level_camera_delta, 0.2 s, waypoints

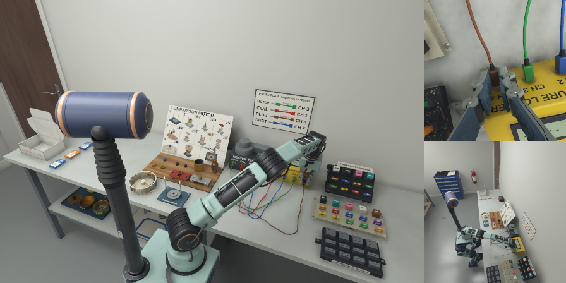R 469 848 992, 8 98 20, -92 0 39, 13. Base. Camera 909, 0 53 85, 100 0 0

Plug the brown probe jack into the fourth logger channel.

R503499507501500499487 B500500500
